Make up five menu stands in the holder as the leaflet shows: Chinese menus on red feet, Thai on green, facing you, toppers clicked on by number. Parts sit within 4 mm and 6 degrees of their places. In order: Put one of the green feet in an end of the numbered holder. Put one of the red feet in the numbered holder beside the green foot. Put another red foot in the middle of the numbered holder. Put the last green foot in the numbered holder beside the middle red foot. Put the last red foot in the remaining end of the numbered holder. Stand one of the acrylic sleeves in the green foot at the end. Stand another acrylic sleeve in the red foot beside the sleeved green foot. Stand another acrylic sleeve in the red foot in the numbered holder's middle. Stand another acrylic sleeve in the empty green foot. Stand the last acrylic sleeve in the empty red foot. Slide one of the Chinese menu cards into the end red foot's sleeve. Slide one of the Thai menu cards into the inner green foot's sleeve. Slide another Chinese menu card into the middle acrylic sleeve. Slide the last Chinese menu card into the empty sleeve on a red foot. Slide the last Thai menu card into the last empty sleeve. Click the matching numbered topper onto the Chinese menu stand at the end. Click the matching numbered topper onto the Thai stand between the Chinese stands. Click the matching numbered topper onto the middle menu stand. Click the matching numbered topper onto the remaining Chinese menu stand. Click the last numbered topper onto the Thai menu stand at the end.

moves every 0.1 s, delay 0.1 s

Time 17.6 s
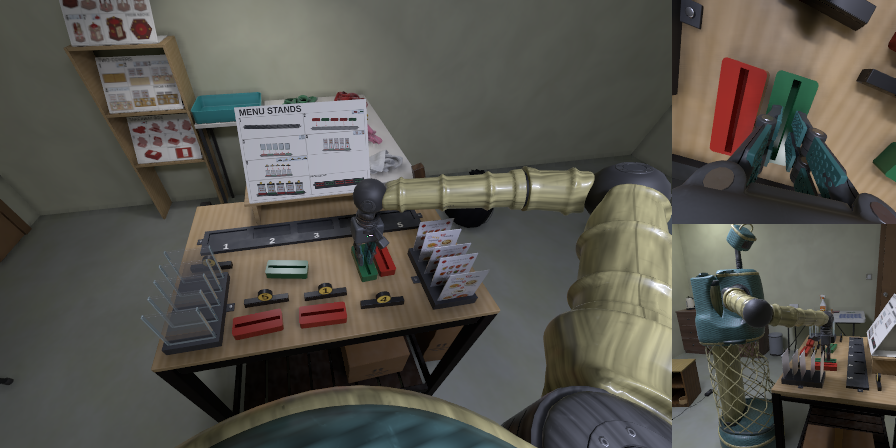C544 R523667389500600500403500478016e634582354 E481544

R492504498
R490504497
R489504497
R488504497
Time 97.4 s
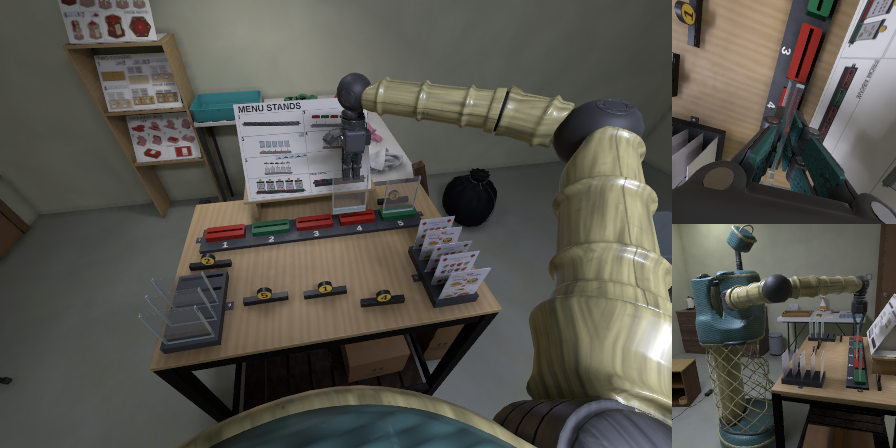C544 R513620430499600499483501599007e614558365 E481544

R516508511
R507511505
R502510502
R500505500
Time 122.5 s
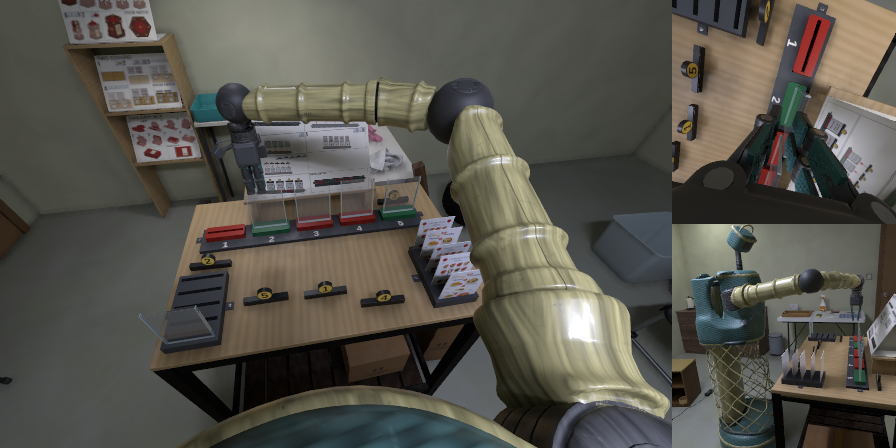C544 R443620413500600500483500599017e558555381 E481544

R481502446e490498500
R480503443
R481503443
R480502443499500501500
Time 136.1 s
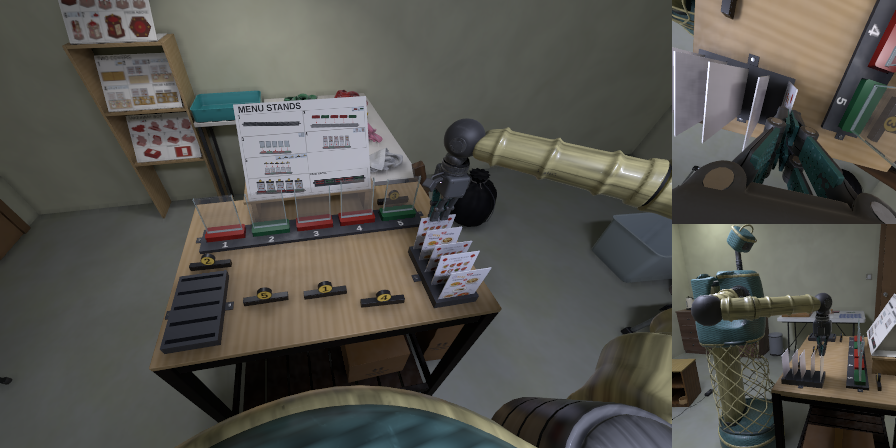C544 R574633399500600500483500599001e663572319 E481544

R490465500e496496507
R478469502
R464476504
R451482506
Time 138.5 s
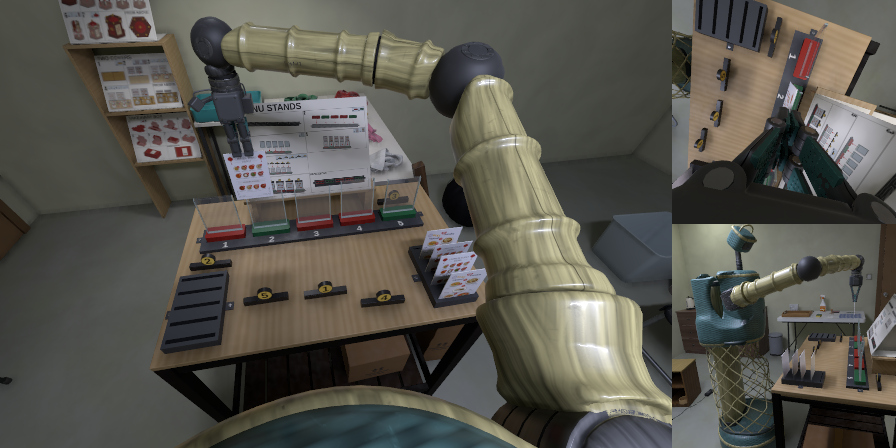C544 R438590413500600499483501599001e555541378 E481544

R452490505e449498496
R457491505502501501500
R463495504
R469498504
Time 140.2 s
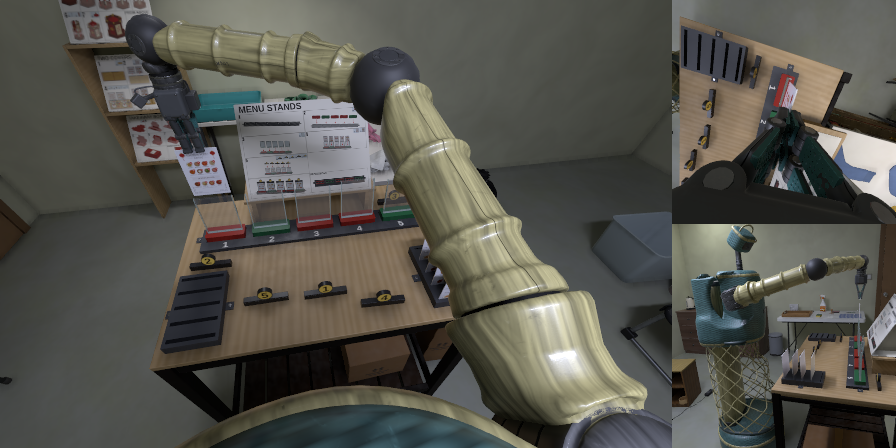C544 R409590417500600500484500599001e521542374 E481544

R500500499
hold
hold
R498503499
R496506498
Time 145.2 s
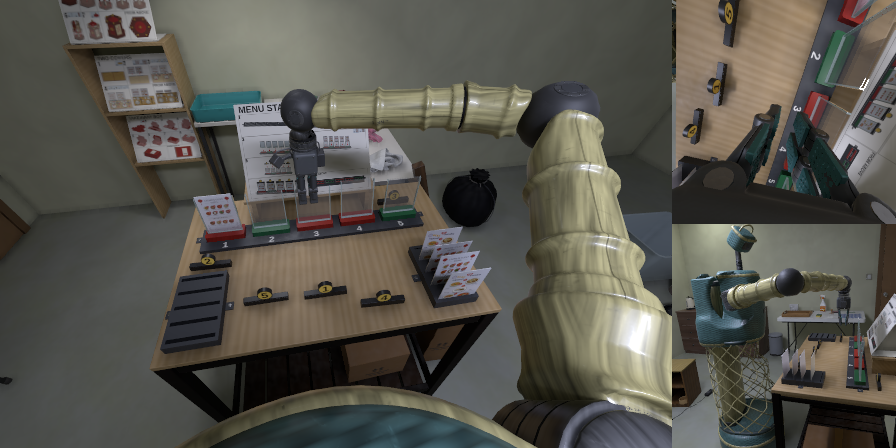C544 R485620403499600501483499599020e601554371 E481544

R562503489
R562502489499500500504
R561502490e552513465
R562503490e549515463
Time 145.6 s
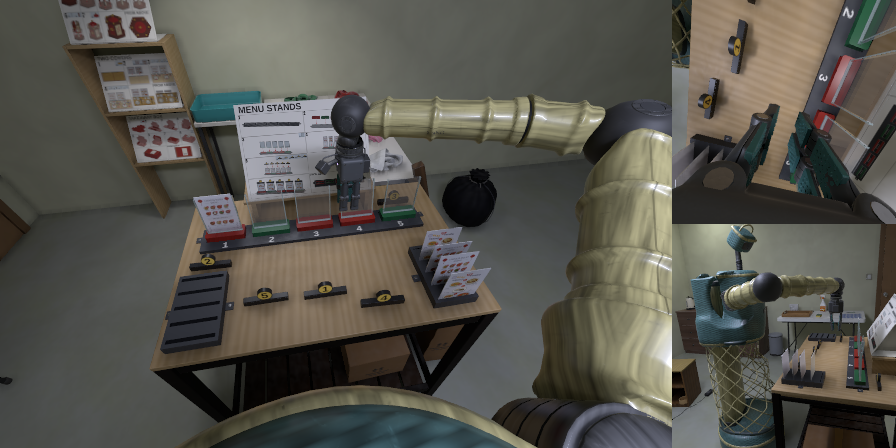C544 R513621399499600501483499599024e626557358 E481544

R562503490e547513460
R562502490e544514458
R561502489e543516455
R561503489e539517454
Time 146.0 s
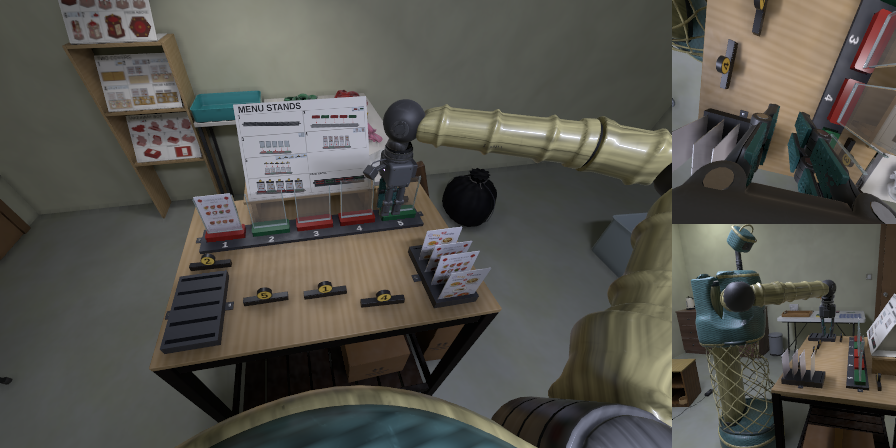C544 R537622395499600500483499599024e647563339 E481544

R557503491
R552503491
R543507493
R535512495
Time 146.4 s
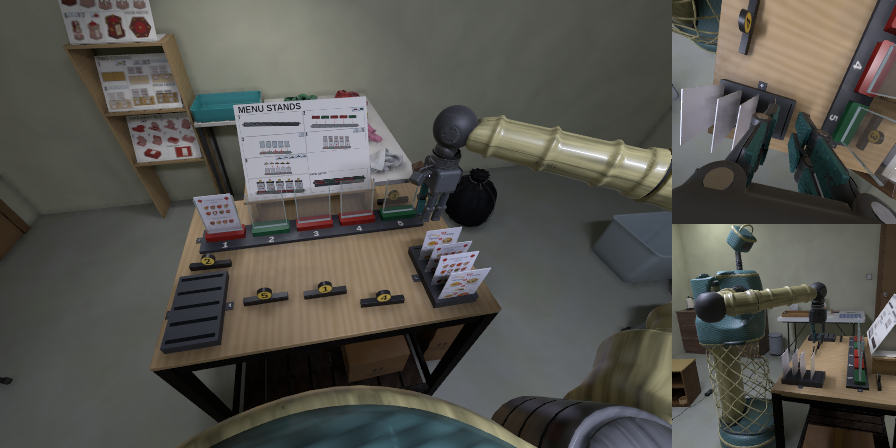C544 R562624390499600500483499599024e663570320 E481544

R523518496
R512522497
R505520499
R501516500
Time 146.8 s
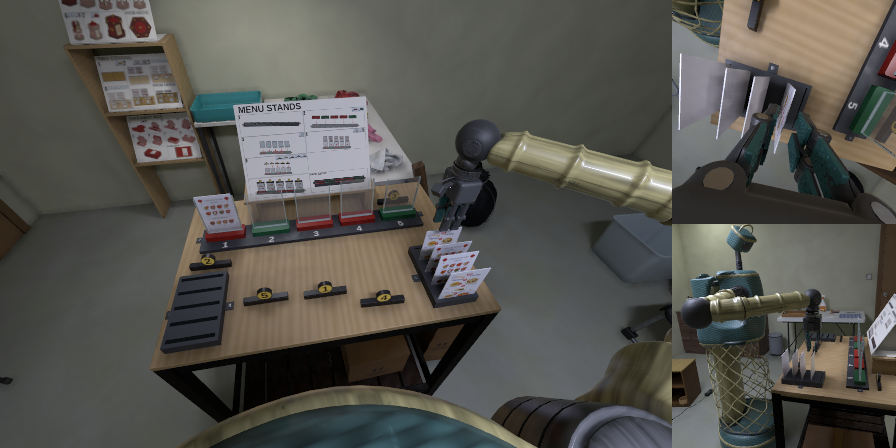C544 R576630388499600500483500599024e668575311 E481544

R499511500
R499505500
R499501499
hold
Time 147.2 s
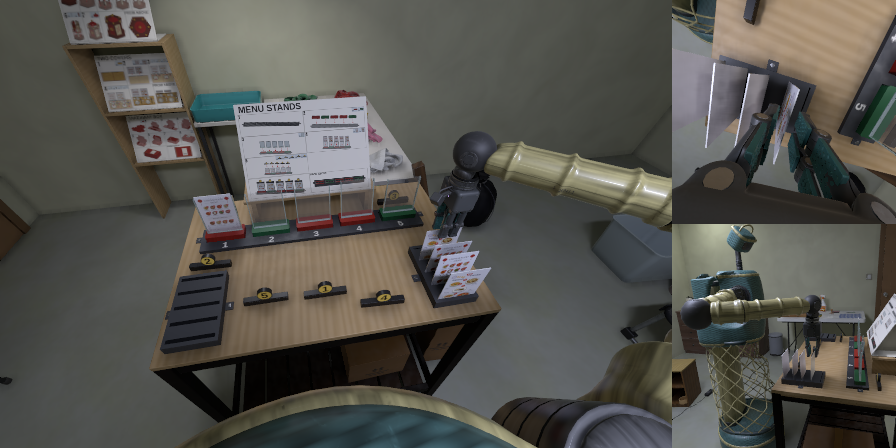C544 R577637388500600500483500599024e668575310 E481544

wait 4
R499499500
hold
hold
hold
R499499500500500500476
hold
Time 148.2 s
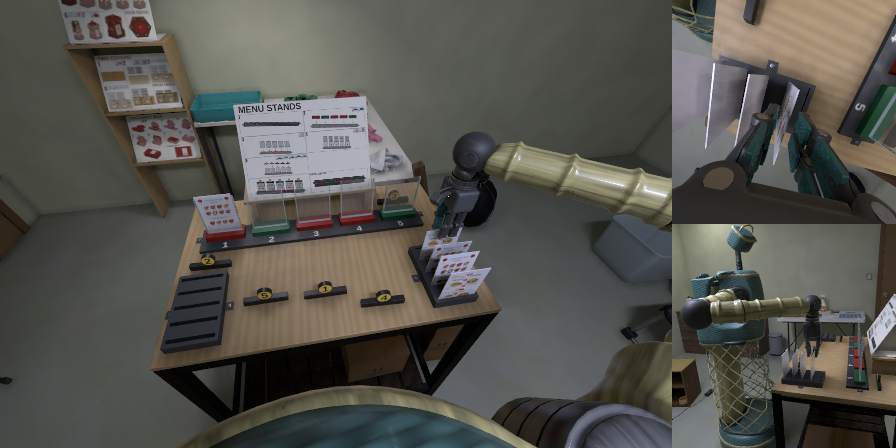C544 R577637388500600500483500599024e668575310 E481544

hold
hold
hold
hold
R499496499
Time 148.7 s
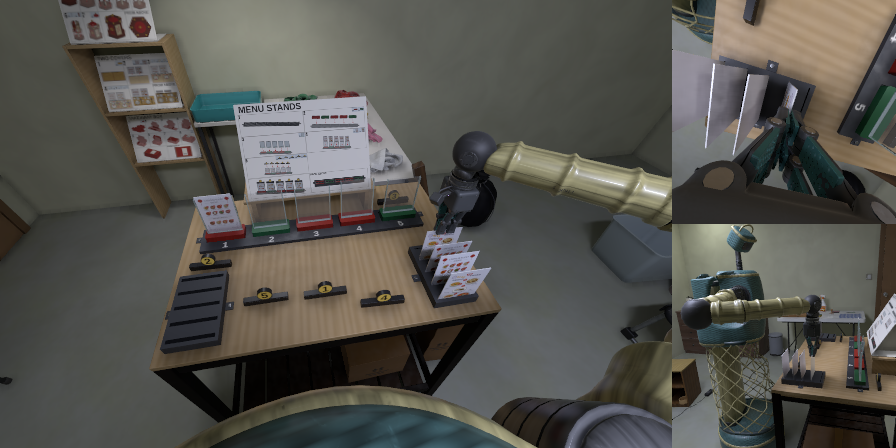C544 R576637388499600500483500599001e668575311 E481544

R500489499
R498478500
R496467501
R487463503500500499500
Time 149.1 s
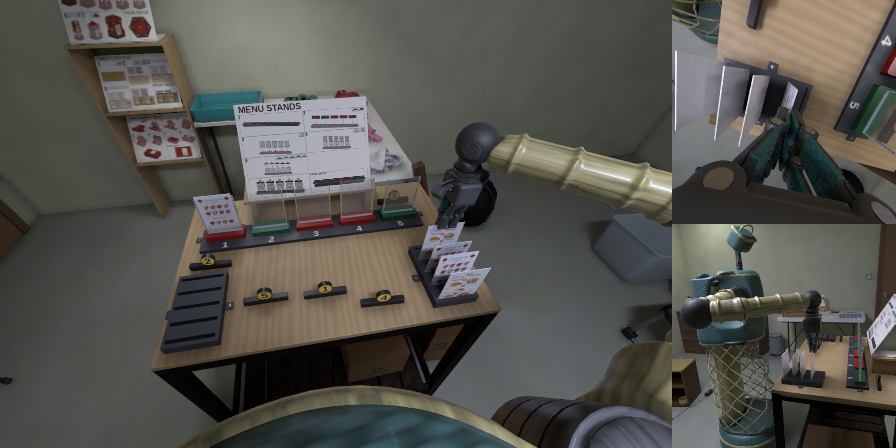C544 R576632388499600500483500599001e668575310 E481544

R473467506
R459475510
R447481514e470480545
R441483515e463481549
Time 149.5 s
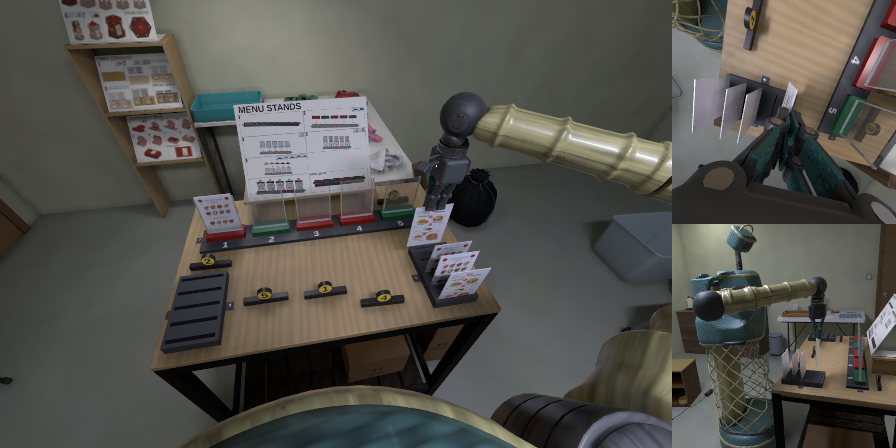C544 R563616392500600500483500599001e662568321 E481544

R440484515
R440483515
R439482515
R439483515
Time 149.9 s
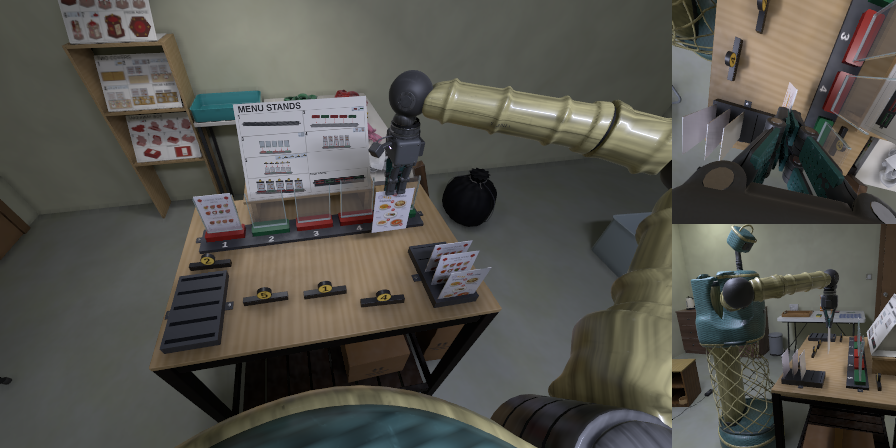C544 R536609399501600500483500599001e644559342 E481544

R439484515e453484536
R440484515e450486534
R440484515e448485531
R439483515e448485527
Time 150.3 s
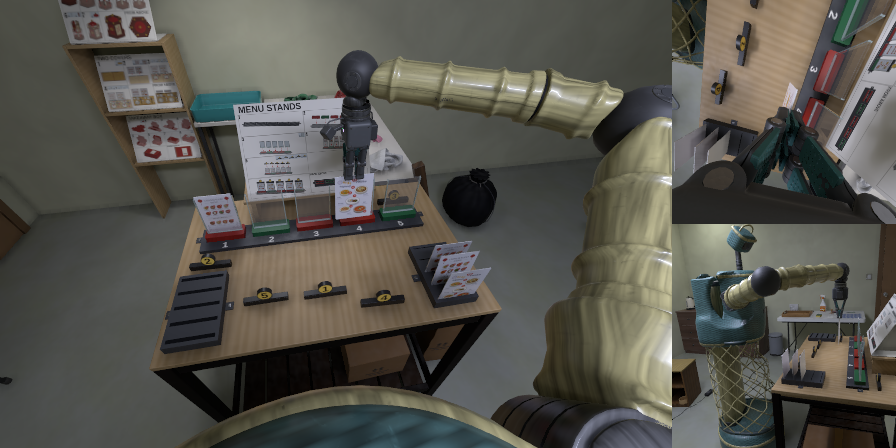C544 R513603405501600499483501599001e623551358 E481544

R439484515e446486524
R440484515e443487522
R440483515
R442484515
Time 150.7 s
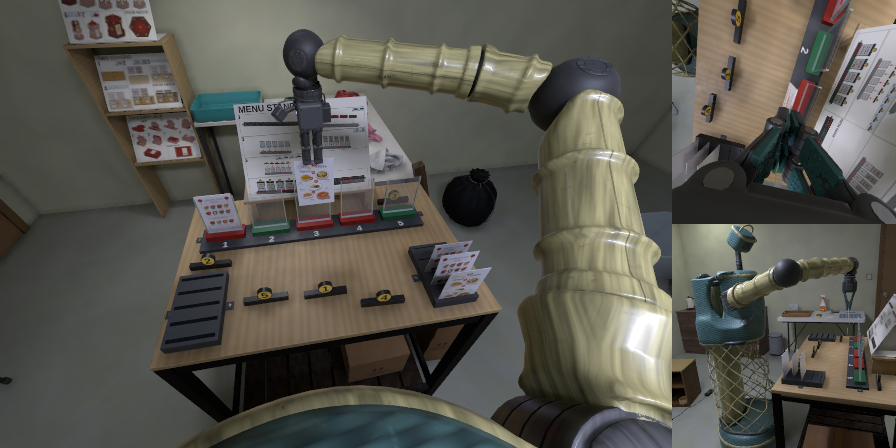C544 R483594412501600499483501599001e598544370 E481544

R445485514
R450486513
R457488512
R464492510
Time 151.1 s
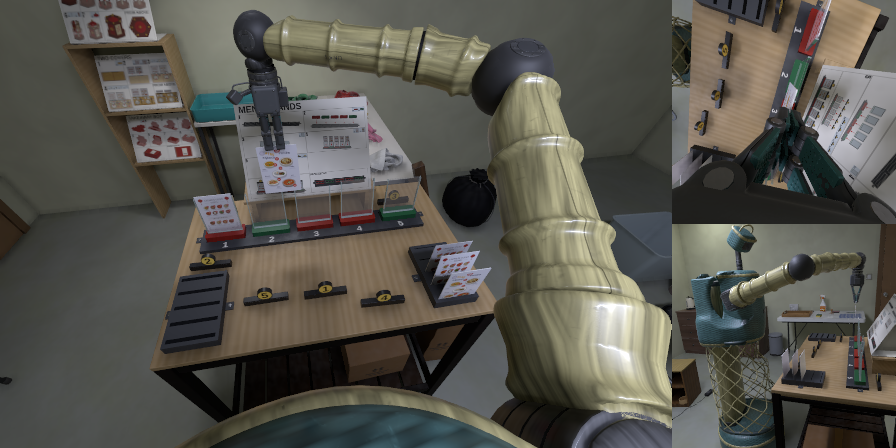C544 R459588418500600499483501599001e573539375 E481544

R469496509
R477501507e477504503
R487508504
R495510502
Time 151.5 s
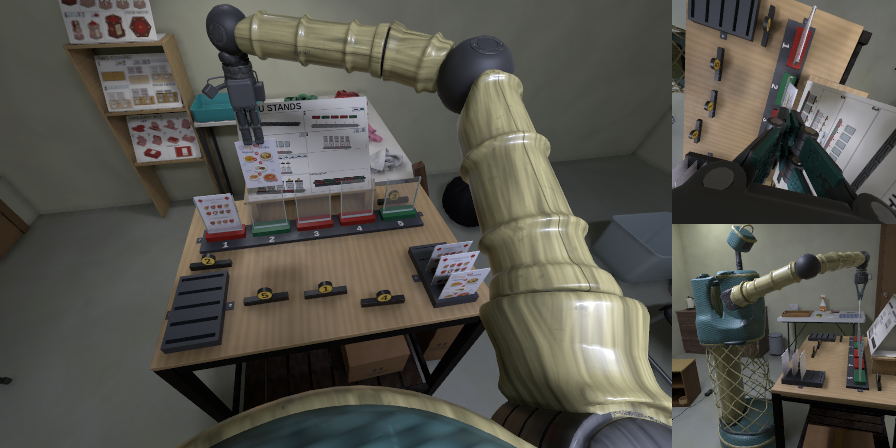C544 R447587422500600500483501599001e558538377 E481544

R500506501
R500503500
hold
hold
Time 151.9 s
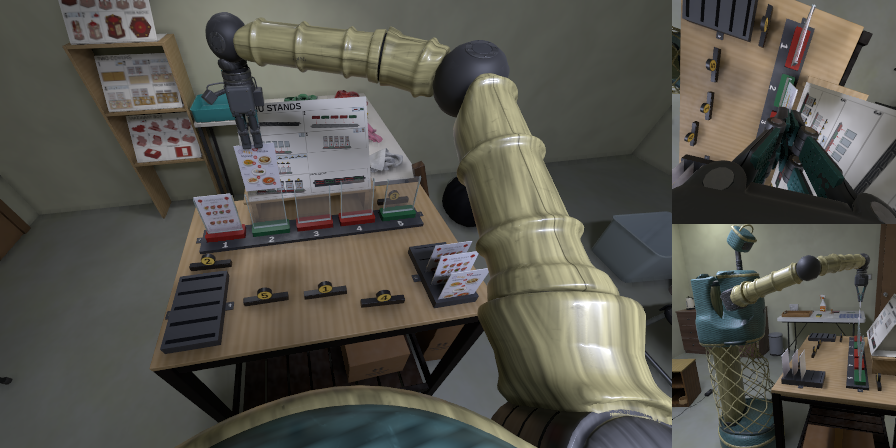C544 R446590422500600500483500599001e557540377 E481544

hold
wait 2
R500500500
R501500500
hold
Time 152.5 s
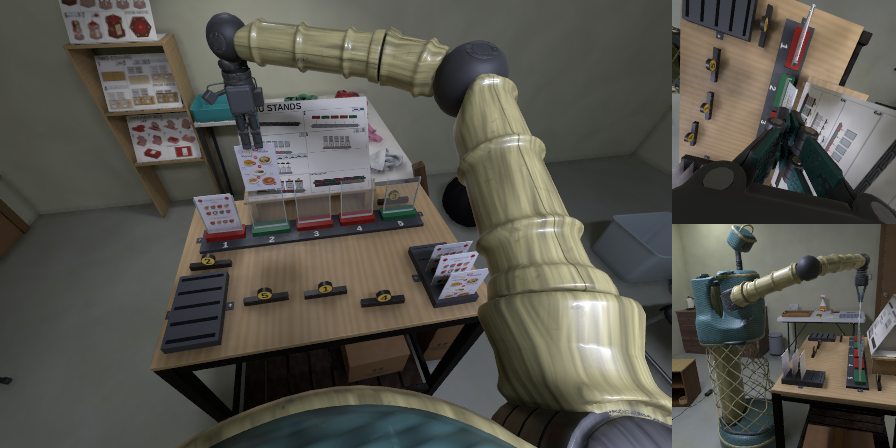C544 R446590422500600500483500599001e557540377 E481544

hold
hold
R498503499
R497506498
R498506499
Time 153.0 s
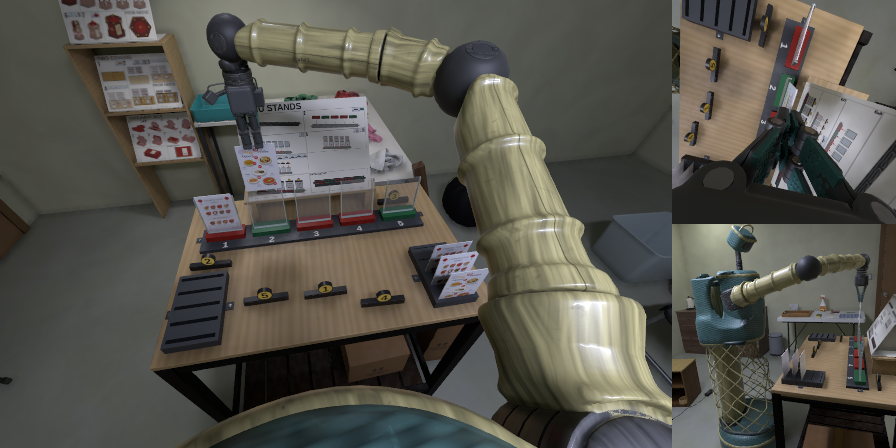C544 R446590422500600500483500599001e557540377 E481544

R499506499
R500507499
R500507500
R500504500
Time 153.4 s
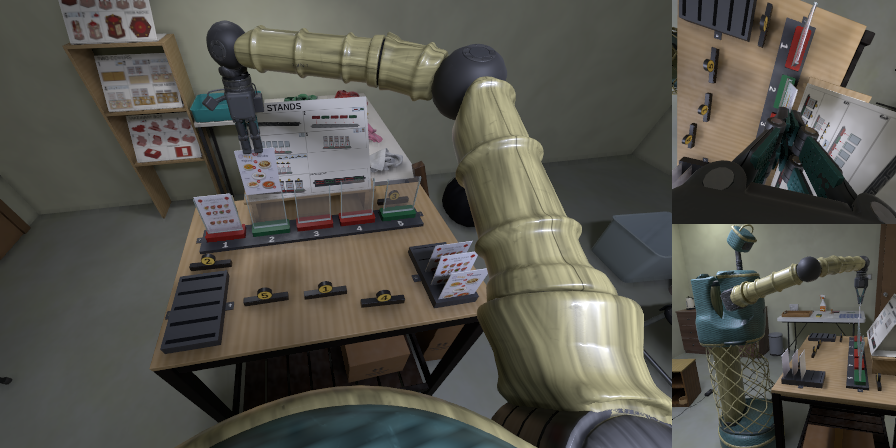C544 R446594422500600500483500599001e557542378 E481544

hold
hold
R500506499
R500515500
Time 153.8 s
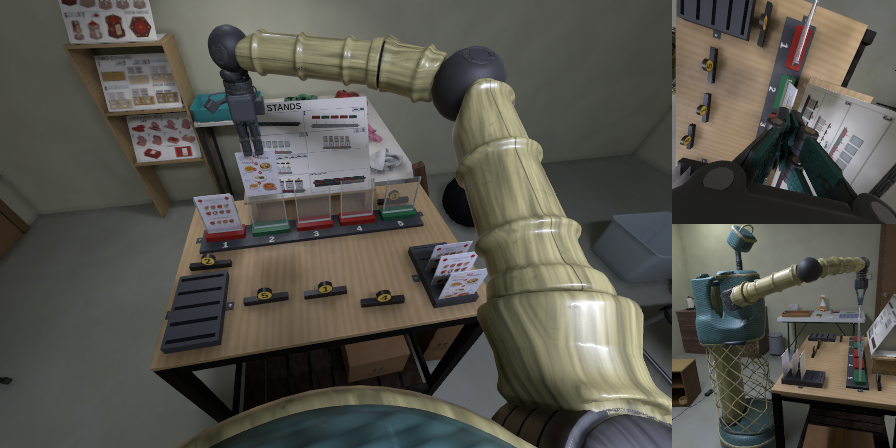C544 R446595422500600500483500599001e557542378 E481544

R500529500
R500540500
R500547500
R500547500
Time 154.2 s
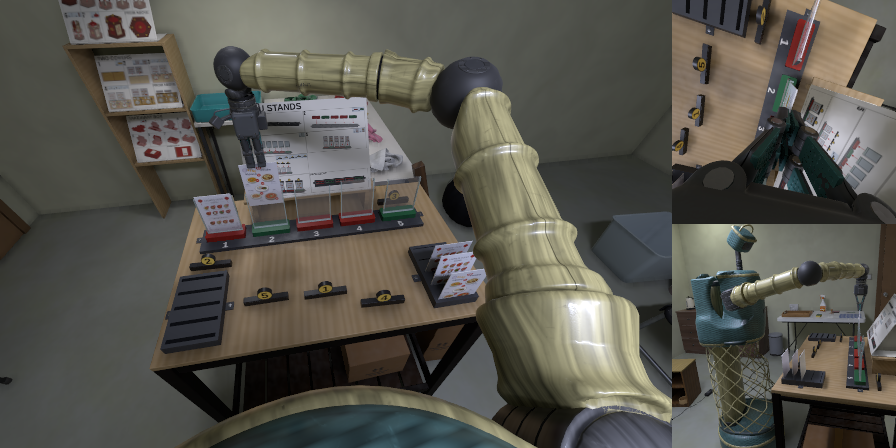C544 R446607422500600500483500599001e558547379 E481544

R500540499e501522504
R500530499
R500519499
R499510499
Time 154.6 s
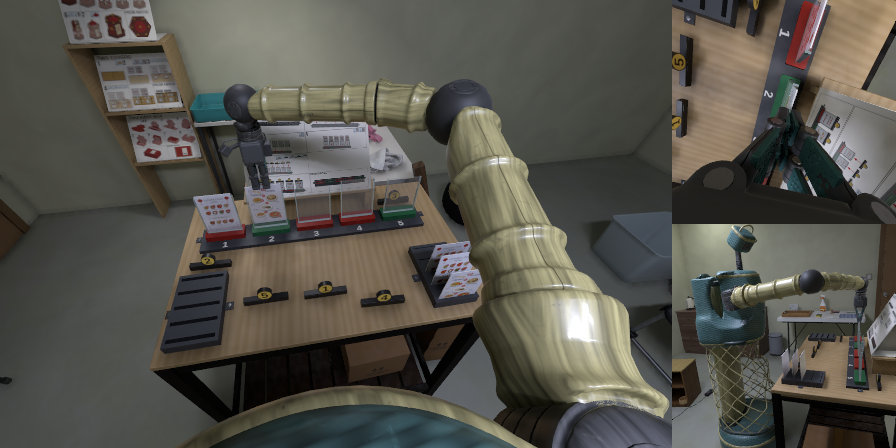C544 R446624422500600500483500599001e558556381 E481544

R499505499
hold
hold
hold
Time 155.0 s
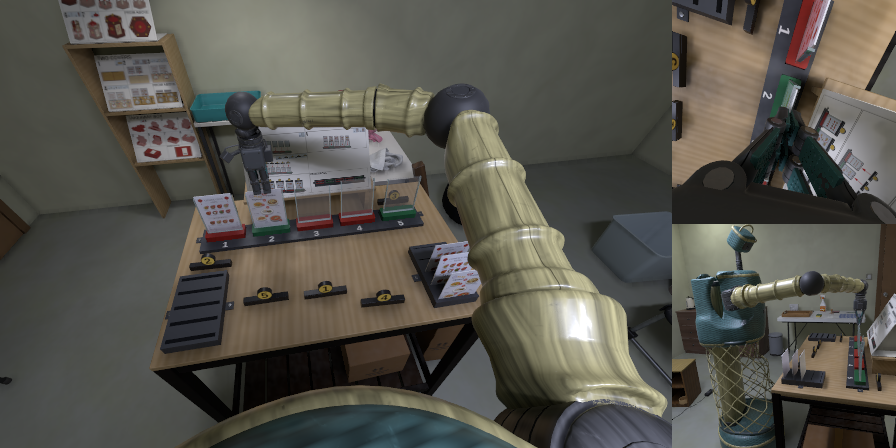C544 R446628422500600500483500599001e558557381 E481544

R500499500500500500510
R500499500500500500508
hold
hold
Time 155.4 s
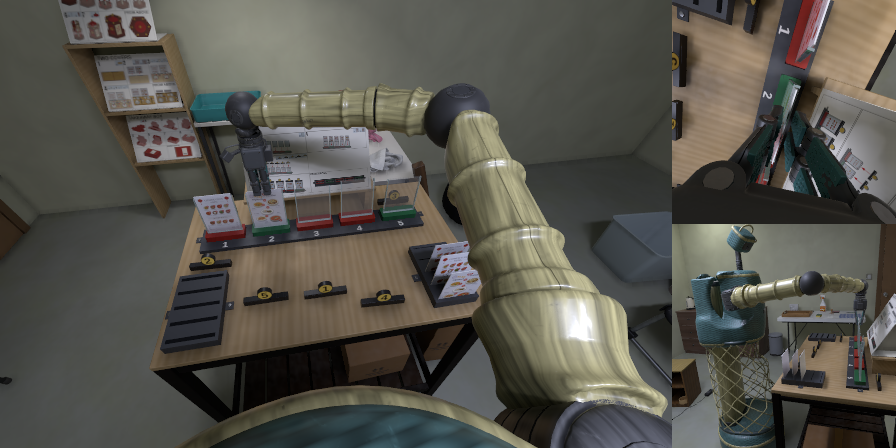C544 R446627422500600500483500599014e558557381 E481544

R500496500
R500490500
R501484499
R505481497500500500503
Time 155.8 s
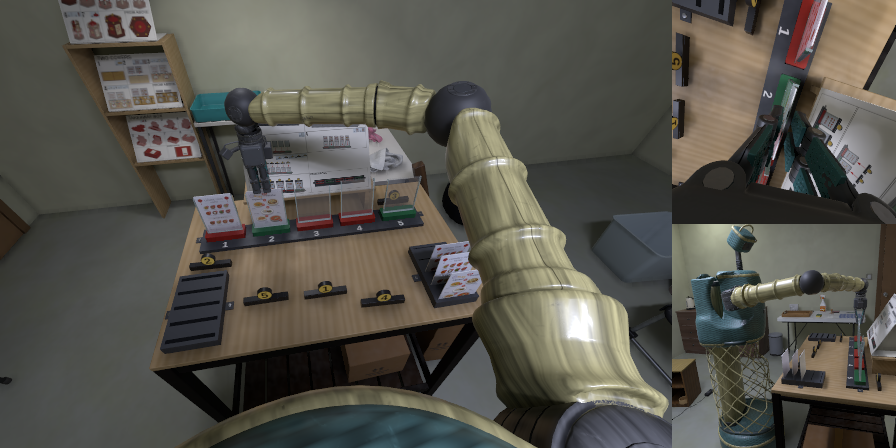C544 R446624422500600500483500599014e558556381 E481544

R514482494
R526485491
R539492488
R551499484
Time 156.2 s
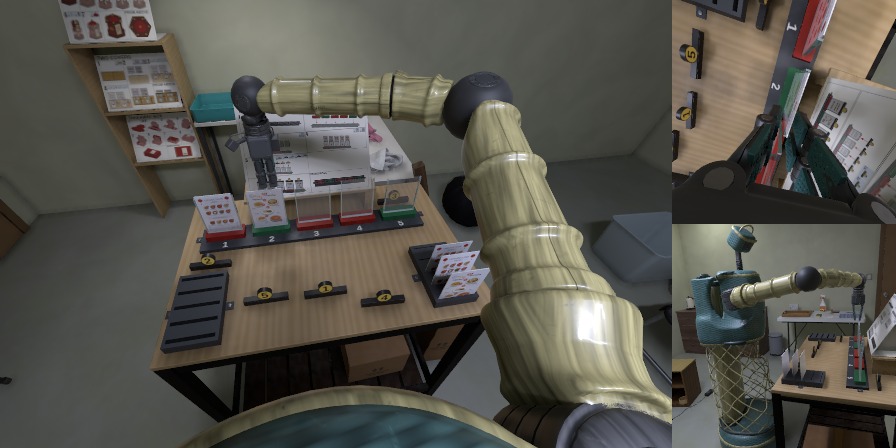C544 R454617419500600500483500599017e565552380 E481544

R557502481
R559503480e561504485
R559503480499500499503e559508483
R559503480
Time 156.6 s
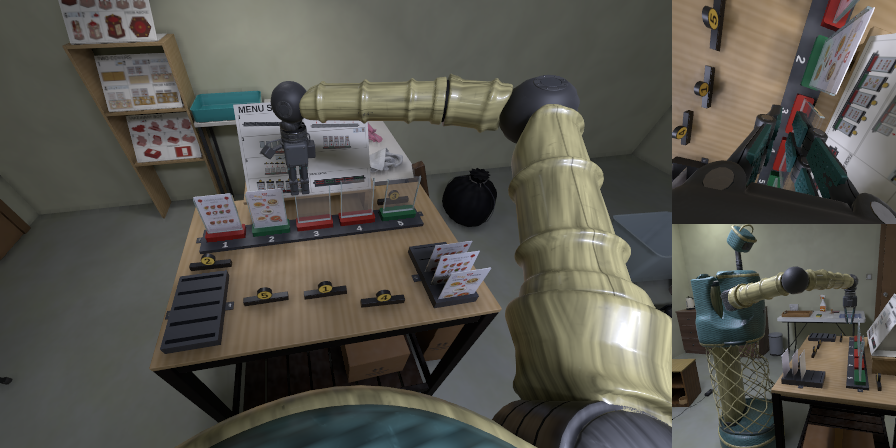C544 R479619411499600501483499599017e590552374 E481544

R559503480
R559503480
R559503480499500500500
R559503480
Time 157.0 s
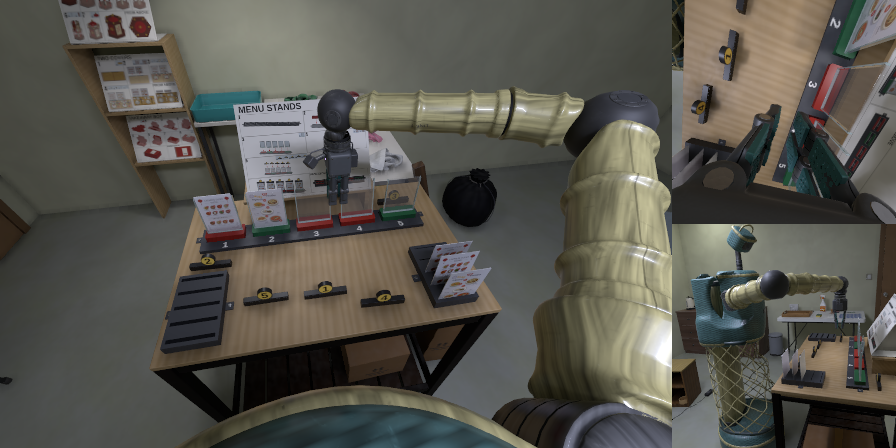C544 R505620402500600501483499599020e615554364 E481544

R559503480499500499503e552512464
R559503480e551516461
R559503480499500499503
R559503480
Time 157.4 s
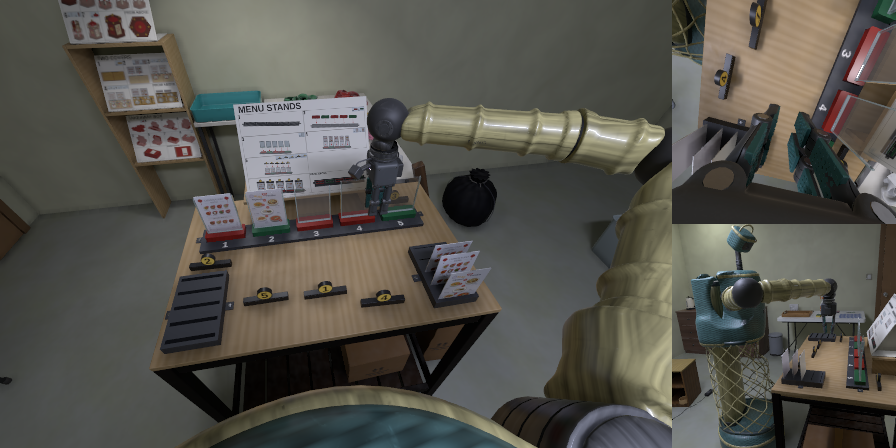C544 R531621393499600501483499599023e639560347 E481544

R559503480
R558503480
R555503481
R551503483
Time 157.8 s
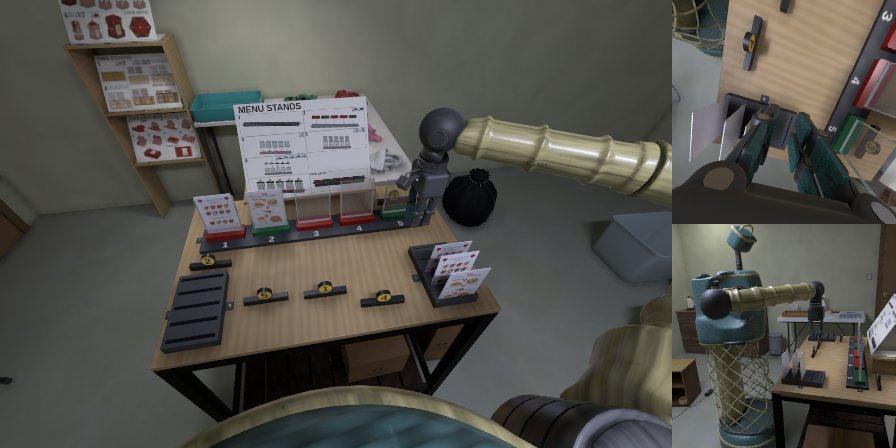C544 R557623384499600500483499599023e659567326 E481544

R545505485
R537510487
R526515491
R515520495
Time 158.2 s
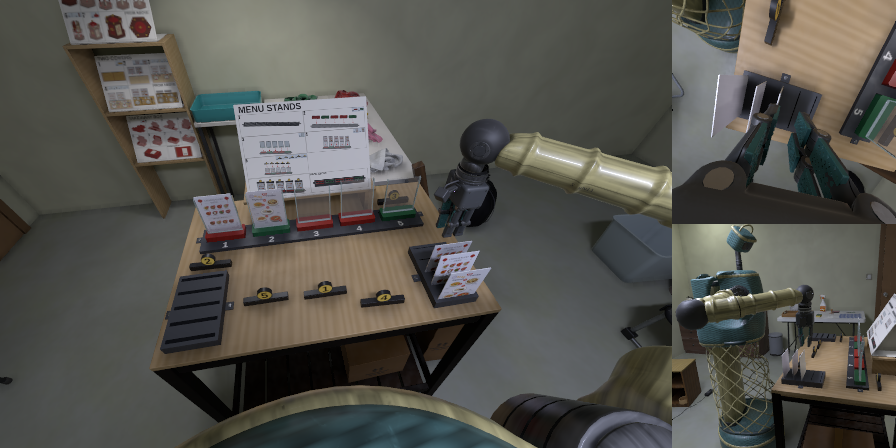C544 R574625378499600500483500599023e670575307 E481544

R507522498
R502519499
R500513500
R499507500
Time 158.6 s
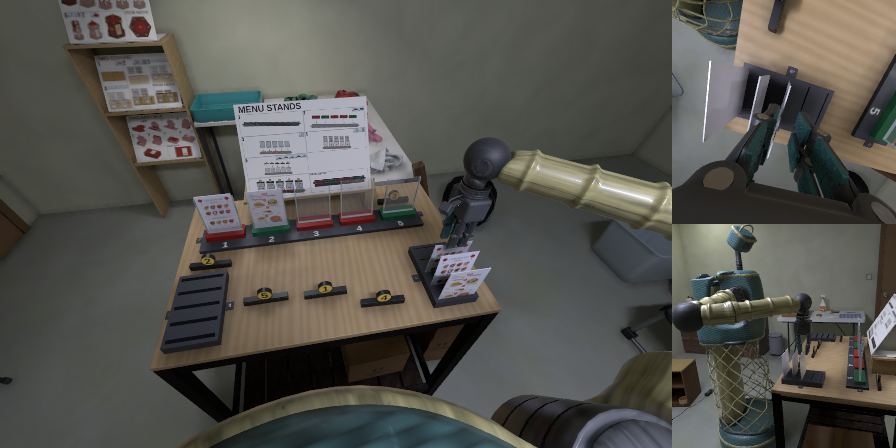C544 R579634377500600500483500599023e672578302 E481544

R499503499
hold
hold
R500499500
hold
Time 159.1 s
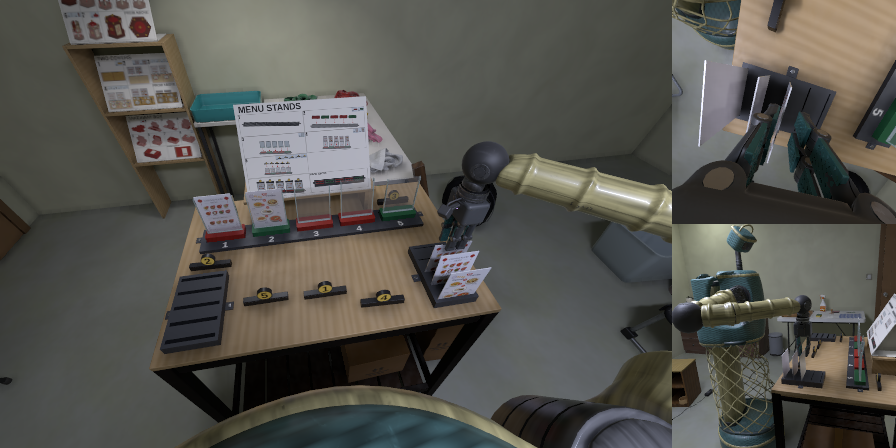C544 R579637377500600500483500599023e672578302 E481544

hold
R499500500500500500477
hold
hold
R500499499
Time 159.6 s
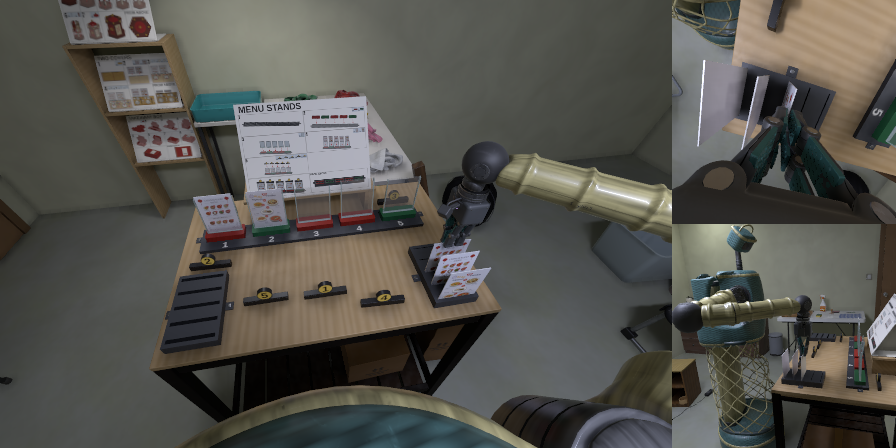C544 R578637377500600500483500599001e672578302 E481544

R500498499
R499493500
R499486500
R498474500
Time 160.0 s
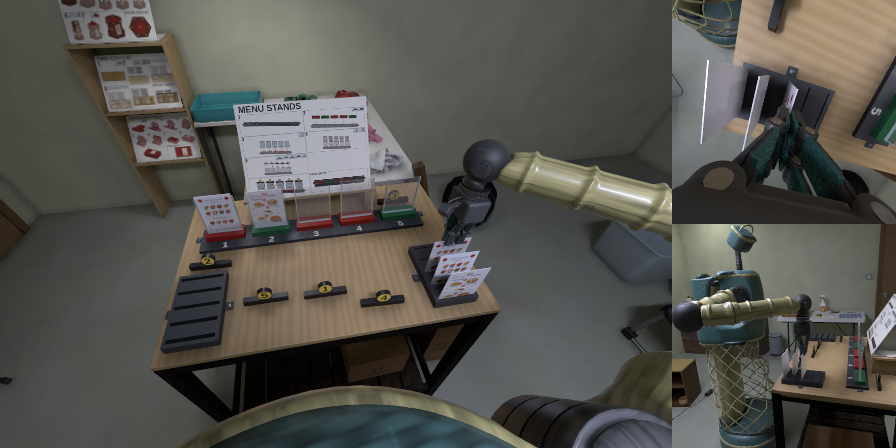C544 R579635377500600500483500599001e672578302 E481544

R495465502
R486465507
R475469513
R463475520
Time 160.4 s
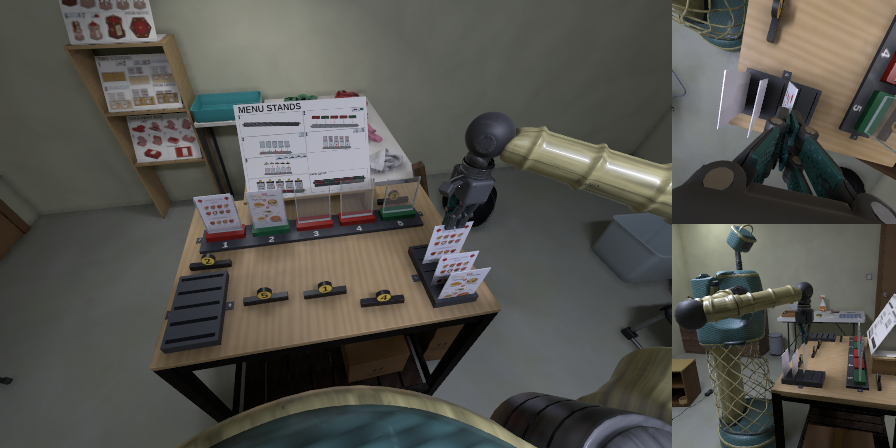C544 R576622379500600500483500599001e670575306 E481544

R454479524e473479548
R450481526e466479551
R449482526
R449481527
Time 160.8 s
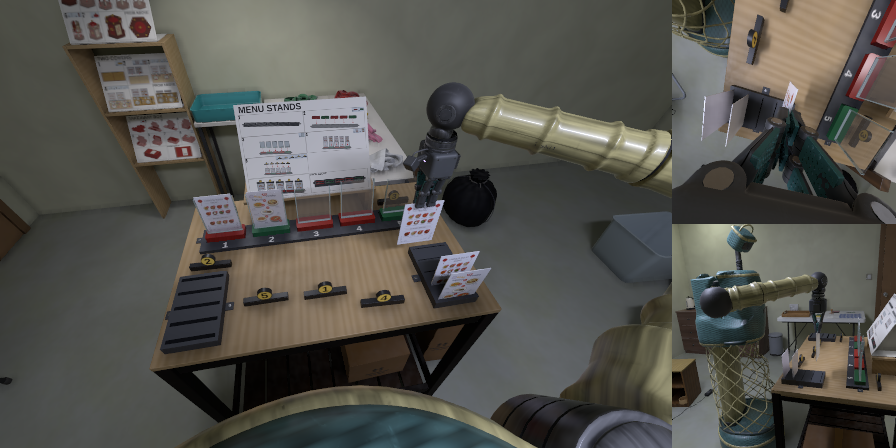C544 R555611390501600499483501599001e658566326 E481544

R449481527
R449481527
R449481526
R449481526e456484534
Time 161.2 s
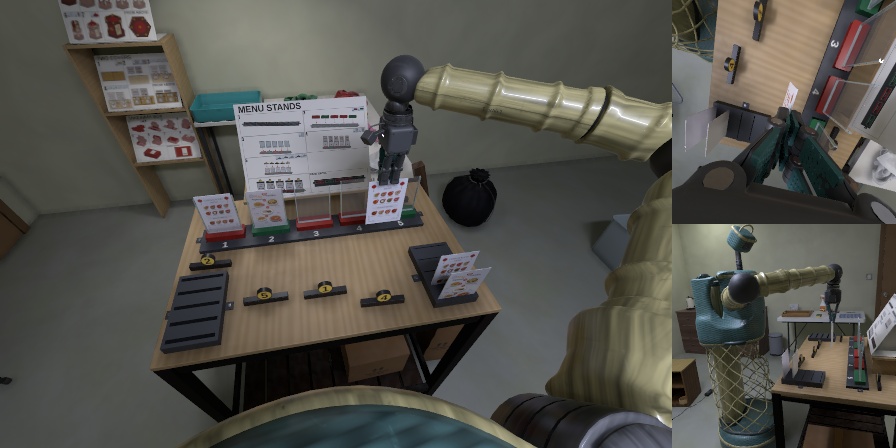C544 R532603402500600499483501599001e640555345 E481544

R450481526
R450481527
R451481526
R453482525
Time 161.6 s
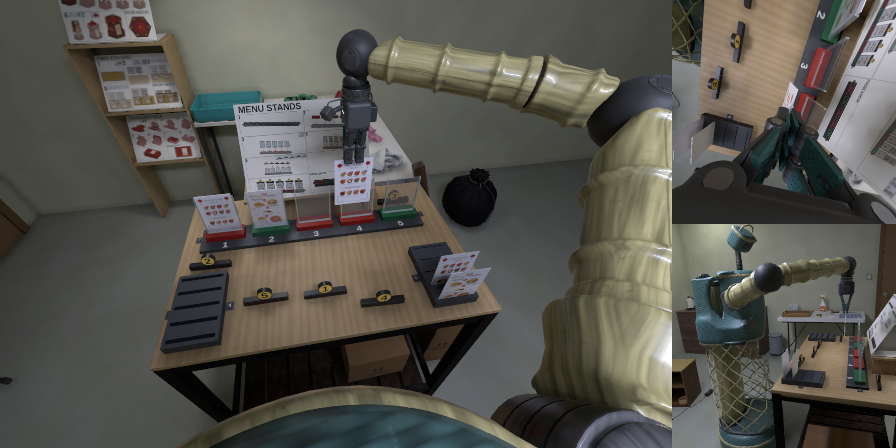C544 R510594414500600499483501599001e619547360 E481544

R457484523
R462486520
R468489517e467495512
R473493515501501500500e472498510
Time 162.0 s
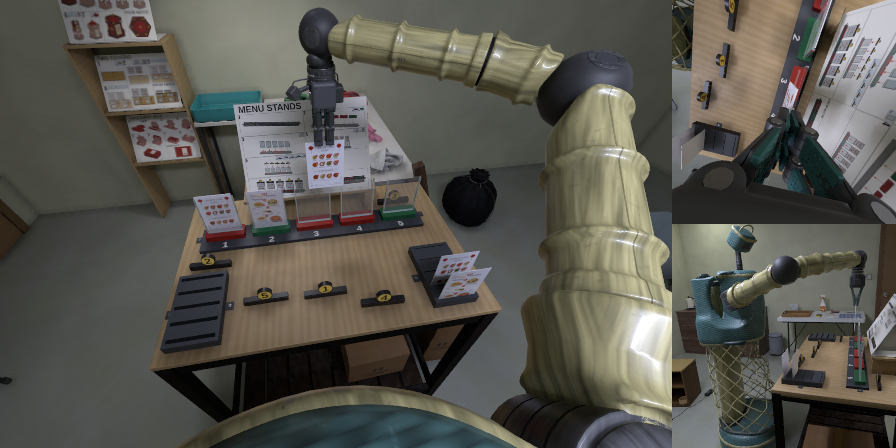C544 R492588424500600499483501599001e599541368 E481544

R478498513
R485504508
R493509503501500501500
R499508501
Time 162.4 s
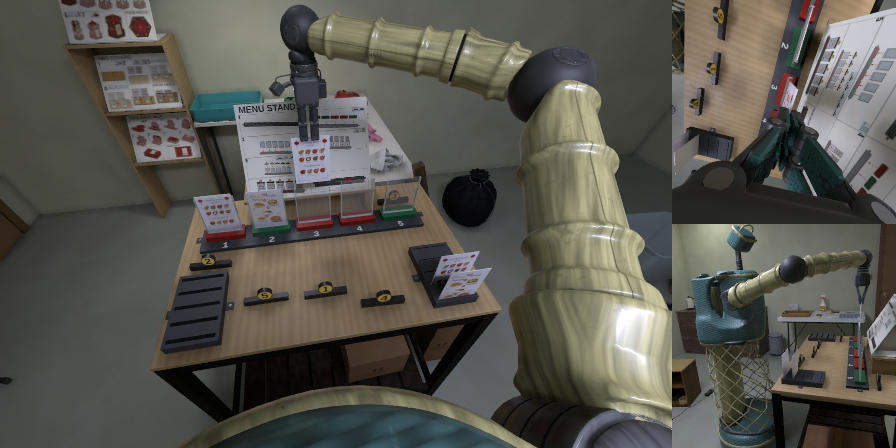C544 R484588428501600499484501599001e588541372 E481544

R501504500
hold
hold
hold
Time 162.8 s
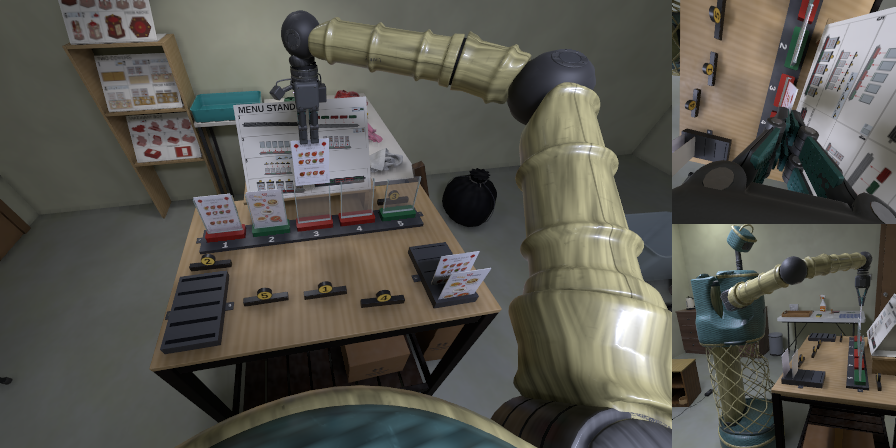C544 R483590429500600500484500599001e589542372 E481544

R500500500
hold
hold
R498503498
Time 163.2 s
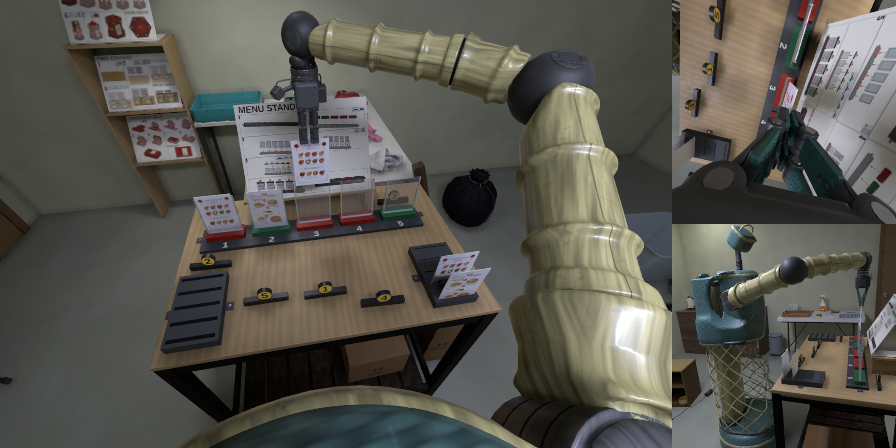C544 R483590429500600500484500599001e589542372 E481544

R498505497
R499506498
R499506500
R499507500
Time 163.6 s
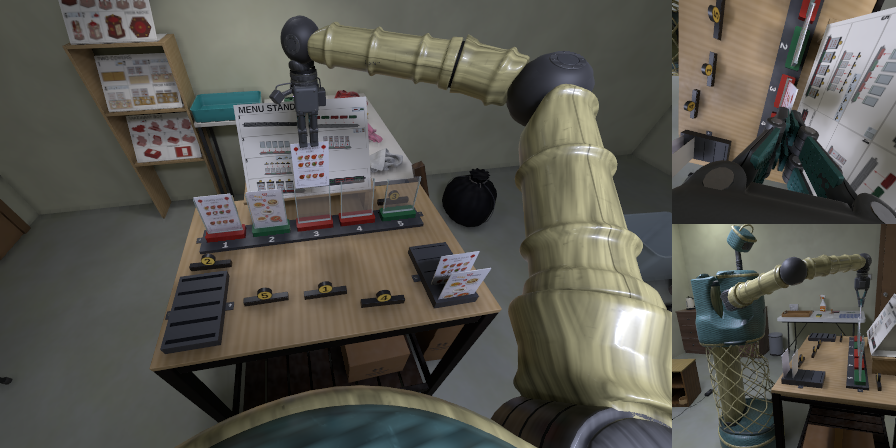C544 R483592428500600500484500599001e589543373 E481544

R500507499
R500504499
hold
hold
